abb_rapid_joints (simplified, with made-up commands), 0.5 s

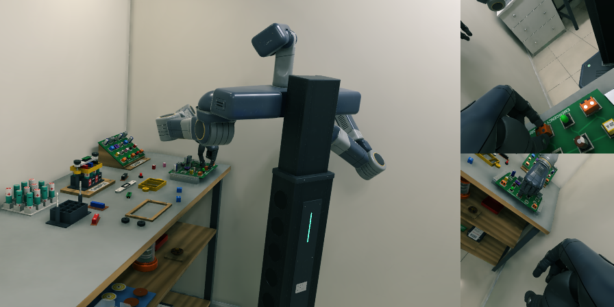R joints 107 61 -54 118 98 -101 -28, 296 -371 162, 0 0 -100, 82 57 0, 11, tips 14 28 124, 15 66 125, 7 43 74, -10 40 66, -21 39 60. L joints -4 79 -77 34 110 -96 -100, 510 -50 46, -1 0 -100, 75 67 -1, 3, tips 15 -33 124, 16 -57 126, 7 -45 62, -11 -42 56, -22 -42 51. Torso joints 517. Base. Camera -1182 1041 650, 79 -56 -26, -56 -82 9
T_ROB_R: MoveAbsJ [106.7,61.4,-54.4,117.9,98.2,-101.1,-27.9], v10, fine, tool0;
T_ROB_R: g_MoveTo 11.4;
T_ROB_R: Set_thumb [14.4,28.1,123.8];
T_ROB_R: Set_index [15.5,65.8,124.9];
T_ROB_R: Set_middle [6.5,43.2,74.2];
T_ROB_R: Set_ring [-9.9,40.2,66.0];
T_ROB_R: Set_little [-21.0,38.8,59.8];
T_ROB_L: MoveAbsJ [-3.8,79.3,-76.9,33.9,109.9,-95.7,-100.3], v10, fine, tool0;
T_ROB_L: g_MoveTo 2.9;
T_ROB_L: Set_thumb [15.5,-33.3,124.3];
T_ROB_L: Set_index [16.3,-57.4,125.8];
T_ROB_L: Set_middle [6.8,-45.1,62.3];
T_ROB_L: Set_ring [-10.5,-42.4,55.9];
T_ROB_L: Set_little [-21.9,-41.6,51.1];
Set_torso [517.0];
Set_base [0.0,0.0,0.0];

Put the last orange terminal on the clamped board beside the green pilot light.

T_ROB_R: MoveAbsJ [106.7,61.4,-54.4,117.9,98.2,-101.0,-28.0], v10, fine, tool0;
T_ROB_R: g_MoveTo 11.5;
T_ROB_R: Set_thumb [14.5,27.9,123.8];
T_ROB_R: Set_index [15.8,65.1,124.8];
T_ROB_R: Set_middle [6.5,43.3,74.4];
T_ROB_R: Set_ring [-10.0,40.2,65.9];
T_ROB_R: Set_little [-20.8,38.8,59.9];
T_ROB_L: MoveAbsJ [-4.1,78.8,-76.9,33.2,109.6,-95.3,-100.9], v10, fine, tool0;
T_ROB_L: g_MoveTo 0.0;
T_ROB_L: Set_thumb [17.3,-46.4,120.3];
T_ROB_L: Set_index [18.1,-45.5,121.5];
T_ROB_L: Set_middle [6.8,-45.1,62.2];
T_ROB_L: Set_ring [-10.2,-42.3,56.0];
T_ROB_L: Set_little [-21.3,-41.2,51.5];
